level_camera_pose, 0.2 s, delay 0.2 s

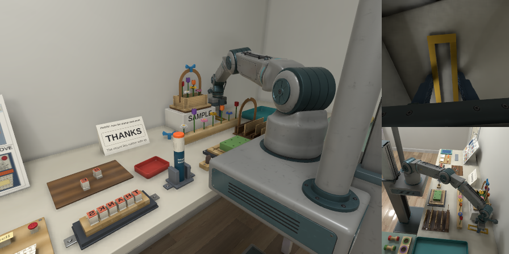R 163 370 1215, 1 100 1, 84 -1 54, 43. Base. Camera 385, 0 34 94, 100 0 0
R541592554501600501584499554043 B500500500

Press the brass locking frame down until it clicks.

R541574554501600501584499554034
